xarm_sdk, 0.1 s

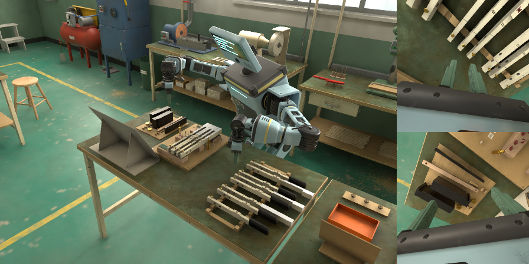R 490 -288 223, 0 1 -100, 35 94 1, 110. L 393 356 133, 0 0 -100, 60 80 0, 26. Base. Camera 1137 1405 1032, -39 -77 -50, -90 44 1
right.set_servo_cartesian([489.6, -288.2, 222.8, 179.7, 0.0, 159.4])
right.set_gripper_position(850)
left.set_servo_cartesian([393.1, 355.9, 132.8, -180.0, 0.3, 143.2])
left.set_gripper_position(198)
base.move(0.0, 0.0, 0.0)

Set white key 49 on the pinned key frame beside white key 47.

right.set_servo_cartesian([489.6, -288.4, 222.6, 179.6, 0.1, 159.4])
left.set_servo_cartesian([375.0, 422.4, 131.0, -180.3, 0.2, 132.2])
